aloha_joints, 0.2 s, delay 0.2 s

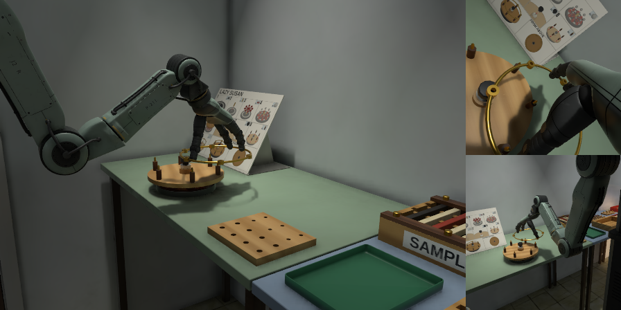R joints 10 14 113 11 -94 -22, 614 -43 122, -2 -8 -100, 97 25 -4, 115, tips 24 -20 145, 29 151 135, 6 183 122, -18 147 138. Torso joints 610. Base. Camera -20 -947 380, 60 77 -23, 79 -62 1
[0.174, 0.252, 1.973, 0.187, -1.643, -0.387, 1.00, 0.024, -0.020, 0.145, 0.029, 0.151, 0.135, 0.006, 0.183, 0.122, -0.018, 0.147, 0.138, 0.610, 0.000, 0.000, 0.000]

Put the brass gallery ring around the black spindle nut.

[0.018, 0.181, 2.094, 0.171, -1.695, -0.348, 1.00, 0.025, -0.035, 0.138, 0.030, 0.158, 0.130, 0.006, 0.183, 0.122, -0.020, 0.155, 0.133, 0.610, 0.000, 0.000, 0.000]
